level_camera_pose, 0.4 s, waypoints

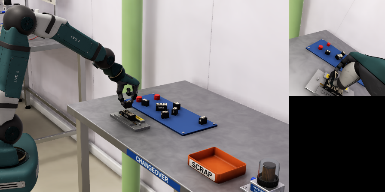R -55 661 1747, -6 99 15, 87 -2 50, 12, tips 16 28 124, 16 66 125, 6 44 63. Camera 736, 1 34 94, 100 -2 0
R486665687494599515587498550012t500500500i500500500m500500500

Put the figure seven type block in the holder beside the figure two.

R480667689493599514584498554000t501512497i502488497
